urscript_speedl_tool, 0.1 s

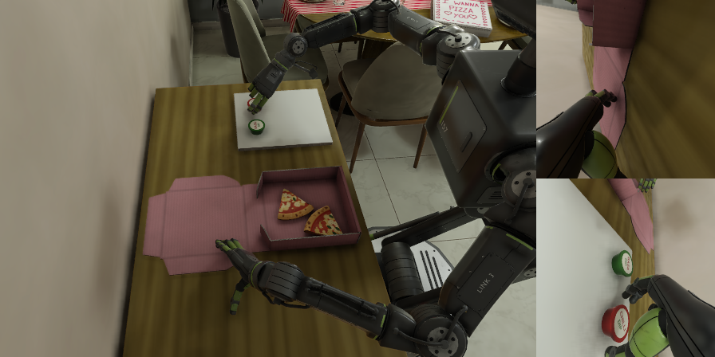R -25 836 1000, -46 87 19, -39 -1 -92, 73, tips 15 3 124, 24 91 125, 7 91 125, -10 40 66, -22 39 60. L -91 871 375, -66 74 -16, 16 -8 -98, 96, tips 15 36 106, 21 -130 107, 4 -130 109, -13 -131 105, -30 -124 85. Base. Camera 1683, 1 78 62, 100 -1 0

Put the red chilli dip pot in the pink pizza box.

speedl(in_tool([-0.003, -0.007, 0.050, 0.00, 0.00, 0.00]), a=5) # right
rq_move(61) # right
set_thumb([0.000, 0.000, 0.000]) # right
set_index([0.000, 0.000, 0.000]) # right
set_middle([0.000, 0.000, 0.000]) # right
set_ring([0.000, 0.000, 0.000]) # right
set_little([0.000, 0.000, 0.000]) # right
speedl(in_tool([0.000, 0.000, 0.000, 0.00, 0.00, 0.00]), a=5) # left
rq_move(0) # left
set_thumb([0.000, 0.000, 0.000]) # left
set_index([0.000, 0.000, 0.000]) # left
set_middle([0.000, 0.000, 0.000]) # left
set_ring([0.000, 0.000, 0.000]) # left
set_little([0.000, 0.000, 0.000]) # left
set_base([0.000, 0.000, 0.00])
